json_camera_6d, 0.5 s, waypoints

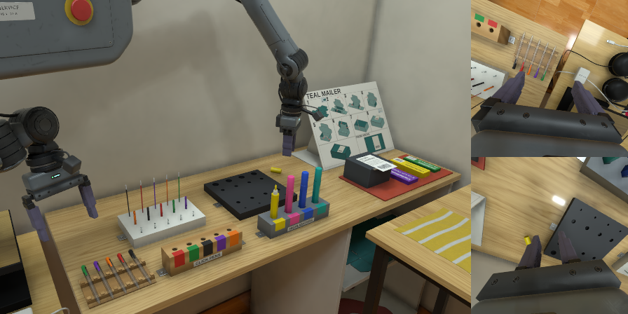R 175 -23 1272, -2 92 40, -35 37 -86, 36. L -344 136 799, 19 94 29, -70 34 -63, 94. Base. Camera 624, 2 -91 -40
{"right": {"position": [0.175, -0.023, 1.272], "rotation": [0.937, 0.157, -0.311, -0.347, 0.370, -0.862], "gripper": 0.036}, "left": {"position": [-0.344, 0.136, 0.799], "rotation": [0.690, 0.079, -0.719, -0.697, 0.338, -0.632], "gripper": 0.094}, "base": [0.000, 0.000, 0.000]}

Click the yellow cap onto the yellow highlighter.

{"right": {"position": [0.151, 0.017, 1.405], "rotation": [0.938, 0.157, -0.310, -0.347, 0.370, -0.862], "gripper": 0.036}, "left": {"position": [-0.344, 0.136, 0.799], "rotation": [0.690, 0.079, -0.719, -0.697, 0.338, -0.632], "gripper": 0.094}, "base": [0.000, 0.000, 0.001]}
